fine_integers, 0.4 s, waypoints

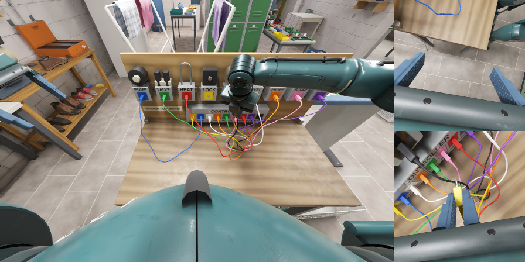R 501 -159 202, 31 -22 -92, -54 -84 2, 12. L 380 402 324, 0 -44 -90, -100 0 0, 110. Base. Head 0 49. Camera 107 0 545, 66 0 -75, 0 -100 0
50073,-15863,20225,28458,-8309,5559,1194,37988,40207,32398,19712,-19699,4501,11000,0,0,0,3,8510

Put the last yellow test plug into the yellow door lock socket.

54257,-6797,21584,30191,-2163,6686,0,37981,40222,32434,19710,-19696,4508,11000,-3,2,1,8,8506
